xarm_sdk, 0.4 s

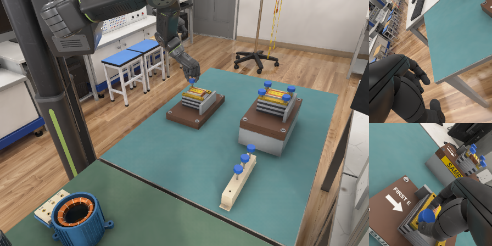R 475 -79 119, 2 -4 -100, 87 -50 4, 10, tips 12 24 104, 12 56 105, 5 38 53, -9 36 47, -18 35 42. L 453 290 181, 0 0 -100, -93 38 0, 16, tips 14 -20 90, 14 -59 92, 5 -36 62, -8 -34 55, -18 -33 50. Base. Camera 354 -1074 617, 7 81 -58, 99 -11 -3
right.set_servo_cartesian([475.0, -79.3, 119.2, 178.0, 1.6, 60.0])
right.set_gripper_position(103)
right.move_thumb(12.3, 24.5, 104.1)
right.move_index(12.4, 56.1, 105.2)
right.move_middle(5.4, 37.6, 52.6)
right.move_ring(-8.8, 36.2, 47.2)
right.move_little(-18.4, 35.2, 42.5)
left.set_servo_cartesian([453.2, 289.5, 181.1, -179.7, 0.0, -112.2])
left.set_gripper_position(166)
left.move_thumb(13.7, -19.5, 90.1)
left.move_index(14.0, -59.5, 91.7)
left.move_middle(5.5, -36.2, 62.0)
left.move_ring(-8.0, -33.9, 55.3)
left.move_little(-18.2, -33.2, 49.8)
base.move(0.0, 0.0, 0.0)

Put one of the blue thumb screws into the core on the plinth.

right.set_servo_cartesian([475.2, -79.0, 110.3, 178.0, 1.5, 60.0])
right.set_gripper_position(0)
right.move_thumb(13.3, 40.7, 99.1)
right.move_index(15.4, 38.9, 100.0)
right.move_ring(-9.0, 36.4, 47.2)
right.move_little(-18.1, 35.2, 42.4)
left.set_servo_cartesian([453.3, 289.4, 181.2, -179.7, 0.0, -112.1])
left.set_gripper_position(162)
left.move_thumb(13.8, -19.4, 90.1)
left.move_index(13.5, -58.8, 91.7)
left.move_middle(5.5, -36.2, 62.1)
left.move_ring(-8.0, -33.9, 55.4)
left.move_little(-17.9, -33.1, 49.2)
